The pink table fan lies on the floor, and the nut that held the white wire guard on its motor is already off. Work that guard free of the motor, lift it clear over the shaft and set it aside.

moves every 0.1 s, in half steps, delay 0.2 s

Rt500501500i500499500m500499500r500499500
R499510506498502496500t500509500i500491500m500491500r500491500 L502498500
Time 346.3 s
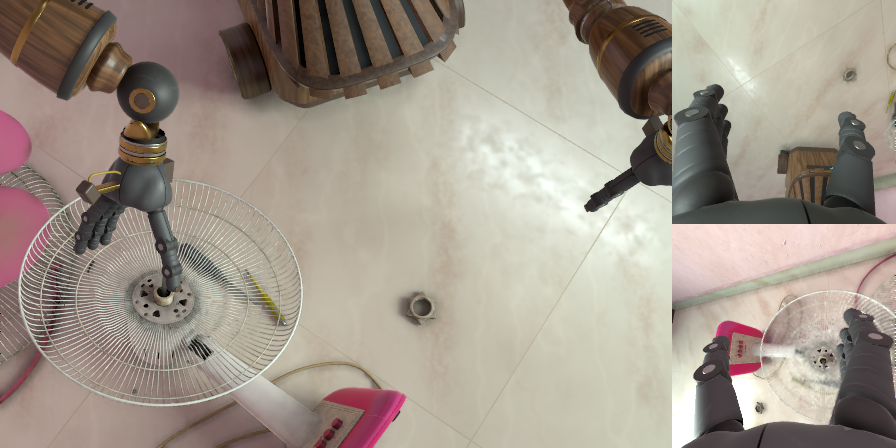C570 R440809348484568428419532548126t500425645i523574647m500574647r477574647e380736429 L620824381500600500407500464126t500576645i523426647m500426647r477426647e591795457

R496524515491504491500t500512500i500488500m500488500r500488500 L504494498498500500500
R491542525484504486500t500511499i500489499m500489499r500489499 L504492498496500500500
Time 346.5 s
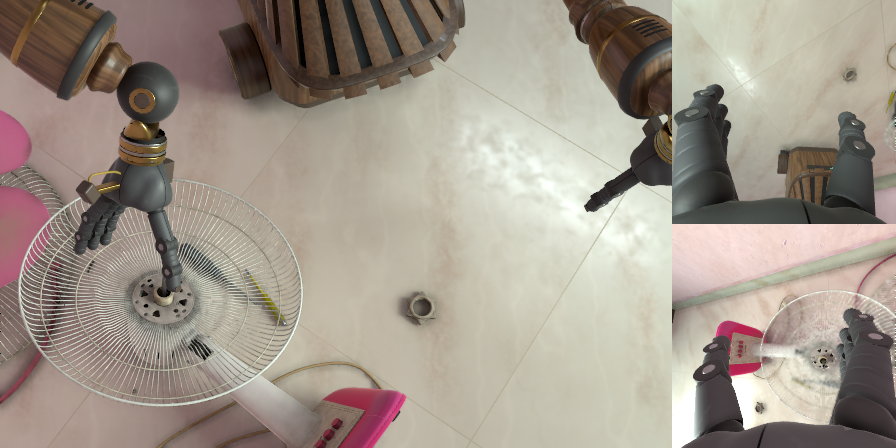C570 R440810348485568428419533549126t500427645i523571647m500571647r477571647e380737430 L620824381500600500407500464126t500576645i523426647m500426647r477426647e591795457

R484556536482506482500t500508499i500490499m500490499r500490499 L504490498496500498500
R479562549479508478500t500507500i500489500m500489500r500489500 L506488497496500498500
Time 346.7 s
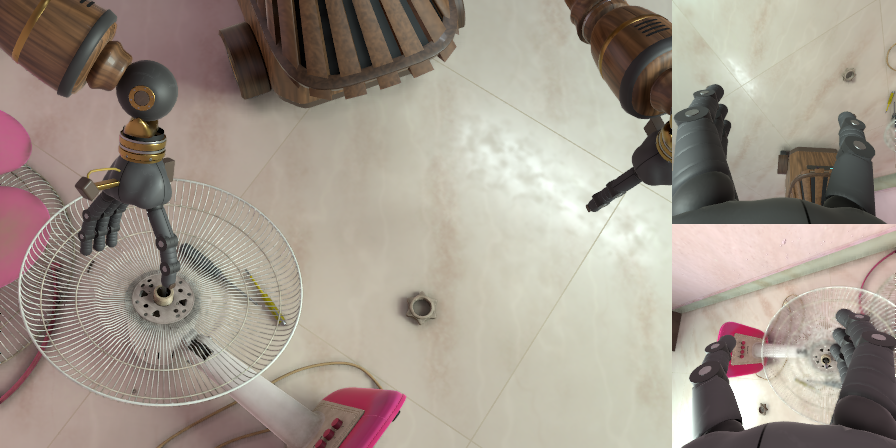C570 R439814351487564424422540548109t500435645i523562647m500562647r477562647e380741435 L621823381500600499407499464126t500576645i523426647m500426647r477426647e592795457

R478564559477508474500t500506500i500488500m500488500r500488500 L508488495494500499500
R475564567477508474500t500507500i500488500m500488500r500488500 L510486495494500499500
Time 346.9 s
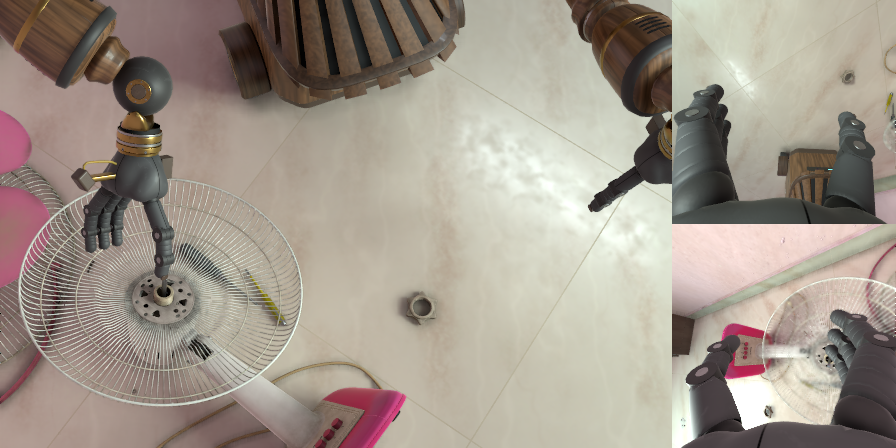C570 R437821356490559420427550547100t500439645i523556646m500556646r477556646e380747446 L621822380501600497407499464126t500576645i523426647m500426647r477426647e592795457

R474560575477508474500t500507500i500488500m500488500r500488500 L510484495494500499500
R477558581479506474500t500508499i500488500m500488500r500488500 L510482495494500499500
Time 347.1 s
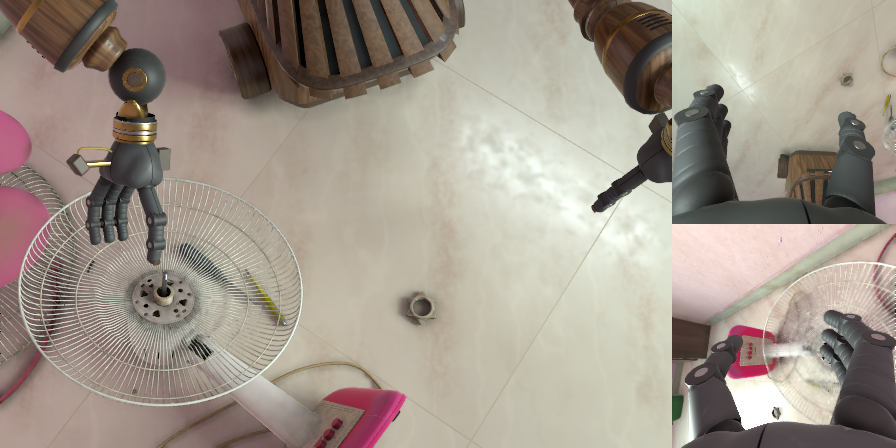C570 R434828363493553415434561544089t500443645i523549647m500549647r477549647e381754460 L622821380501600495407499464126t500576645i523426647m500426647r477426647e593795457

R481556583483506476500t500509499i500488500m500488500r500488500 L510482495494502501500
R485556584485506477500t500510500i500488500m500488500r500488500 L509482493492502501500
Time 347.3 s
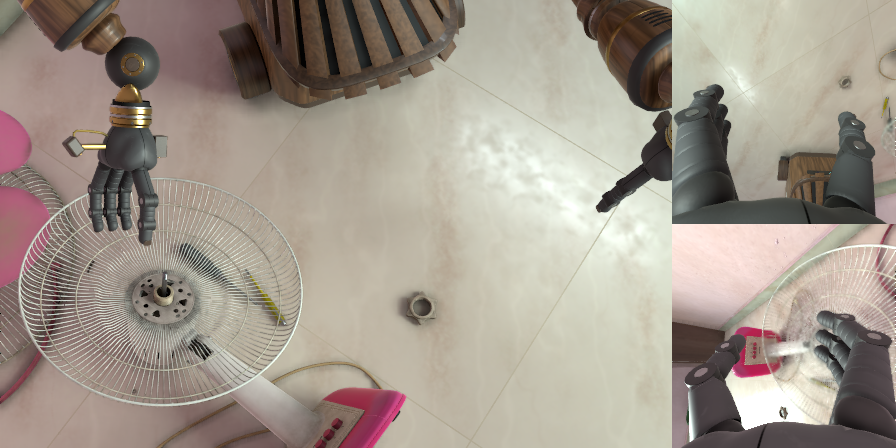C570 R432835372495546412442571540078t500446645i523542647m500542647r477542647e385758474 L623819379502600492407499464126t500576645i523426647m500426647r477426647e594794457

R489556586488506479500t500511500i500489500m500489500r500489500 L509482493492500499500
R493554585490506481500t500511500i500495500m500495500r500495500 L510484495494500499500
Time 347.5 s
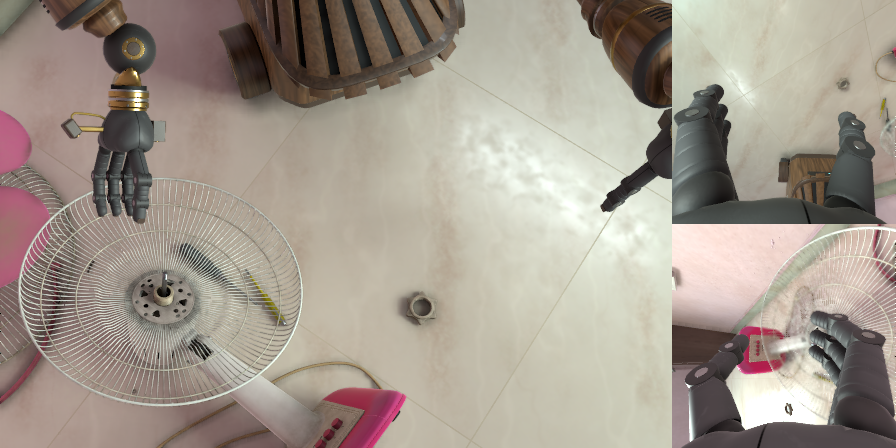C570 R430841382497542409450578538066t500451645i523535647m500535647r477535647e391762486 L624817378501599489406497465126t500576645i523426647m500426647r477426647e595794457

R497554585492506481500t500511500i500496500m500496500r500496500 L510484495494500499500
R503554584494504481500t500512500 L508486495494500499500
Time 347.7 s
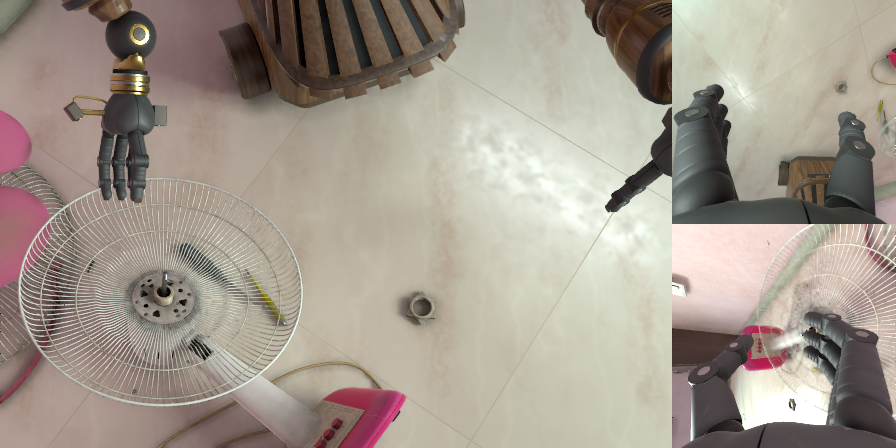C570 R429847391497539408457583536055t500457645i523529647m500529647r477529647e398765497 L625815378502599487406497465126t500576645i523426647m500426647r477426647e596794458

R509552583496504480500t500501500i500499500m500499500r500499500 L504488498496500498500
R513550583498504482500t500508498i500494499m500494499r500494499 L504490498496500498500
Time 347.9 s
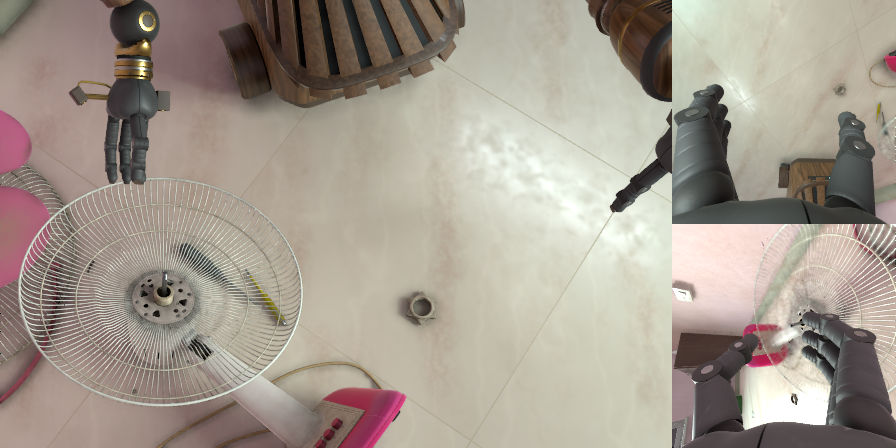C570 R429853401498536407464587535048t500463645i523528647m500528647r477528647e405767504 L626813377502599484406497465126t500576645i523426647m500426647r477426647e597794458

R515548579496502484500t500504500i500499500m500499500r500499500 L504490498
R515538563496500486500t500505500 L504492500498500500500
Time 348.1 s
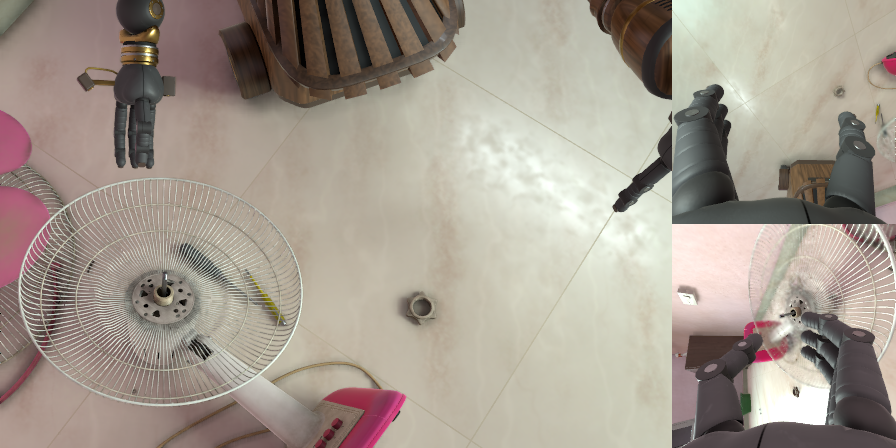C570 R431859410499536407471589535045t500465645i523527647m500527647r477527647e411768510 L627812377503598483406497465126t500576645i523426647m500426647r477426647e598794458

R513526545499500488500t500503500i500501500m500501500r500501500 L504494500
R509514525t500510498i500495499m500495499r500495499 L502496500498502500500
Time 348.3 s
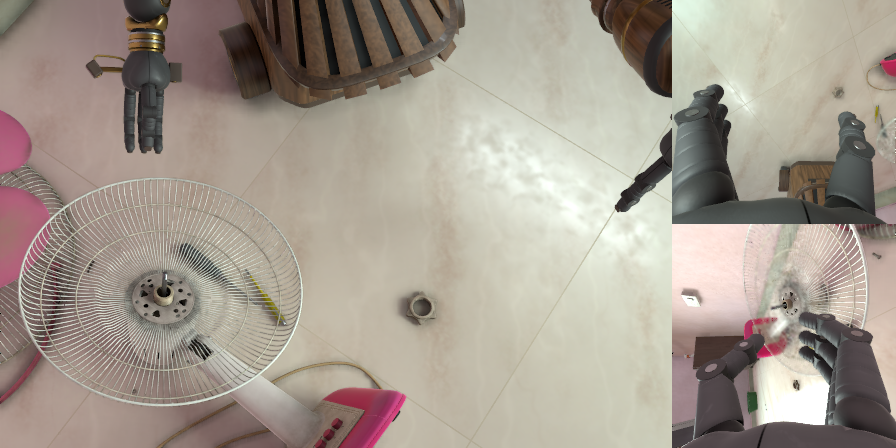C570 R432864418500534406475591533040t500469645i523526646m500526646r477526646e417770513 L627811376503598482406496465126t500576645i523426647m500426647r477426647e598794458

R503506510500500498500t500502500i500501500m500501500r500501500
L500500500500500500500
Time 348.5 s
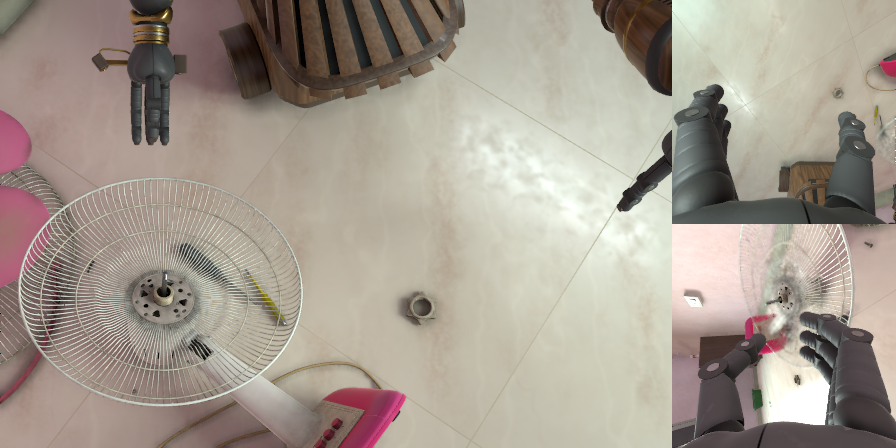C570 R433866421501534406478592533037t500471644i523526646m500526646r477526646e419771515 L627811376503598482406496466126t500576645i523426647m500426647r477426647e599794458

Rt500497501
hold
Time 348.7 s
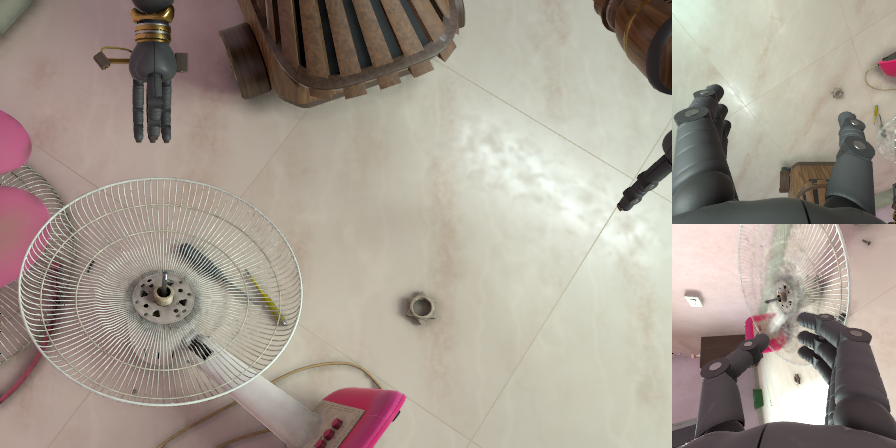C570 R433866421501534406478592533035t500473644i523526646m500526646r477526646e419771515 L627811376503598481406496466126t500576645i523426647m500426647r477426647e599794458

hold
R500500500 L500500500
R500510500e498510500 L500510500e500510500
R500526500e498526500 L500526500e500526500
